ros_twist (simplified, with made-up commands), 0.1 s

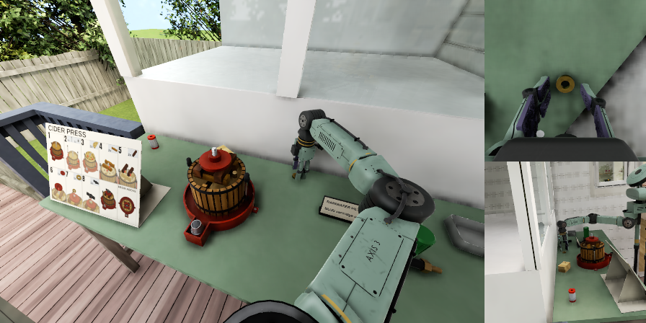R 857 19 818, 0 0 -100, 86 51 0, 54. Base. Head 22 40. Camera 235 32 1350, 71 29 -64, 38 -93 0

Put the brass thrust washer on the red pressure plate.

twist: {linear: {x: 0.002, y: -0.001, z: -0.046}, angular: {x: 0.00, y: 0.00, z: 0.00}}
gripper: {position: 0.054}
cmd_vel: {linear: {x: 0.000, y: 0.000}, angular: {z: 0.00}}
head: {pan: 0.00, tilt: 0.00}
